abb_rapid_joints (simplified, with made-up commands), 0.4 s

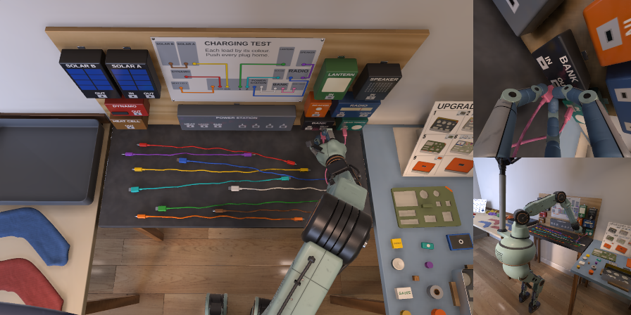R joints 26 52 90 -54 -36 93, 669 -224 842, 82 9 -56, 37 -84 41, 12, tips 0 -17 147, 8 4 143, -12 9 145. Torso joints 263. Base. Camera 172 38 1877, 35 3 -94, 10 -100 1
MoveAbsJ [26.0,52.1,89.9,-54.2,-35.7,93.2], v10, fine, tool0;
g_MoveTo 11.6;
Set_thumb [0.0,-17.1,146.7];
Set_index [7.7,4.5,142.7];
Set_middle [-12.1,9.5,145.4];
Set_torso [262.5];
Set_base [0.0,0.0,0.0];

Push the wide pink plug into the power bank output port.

MoveAbsJ [25.6,52.0,89.2,-54.4,-33.8,93.7], v10, fine, tool0;
g_MoveTo 0.0;
Set_thumb [0.0,-9.3,143.5];
Set_index [8.4,5.0,142.6];
Set_middle [-8.9,0.6,142.3];
